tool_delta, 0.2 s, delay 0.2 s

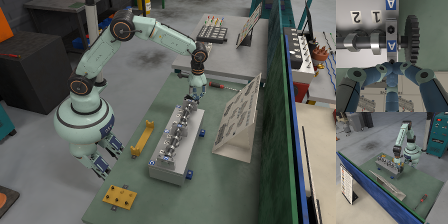R 131 740 954, 0 100 0, 77 0 64, 0, tips 0 -7 146, 6 4 147, -7 4 147. Base. Camera 945, -1 66 75, 100 2 0

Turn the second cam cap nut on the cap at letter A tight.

R500500501500500392500t500503498i495498498m504498498
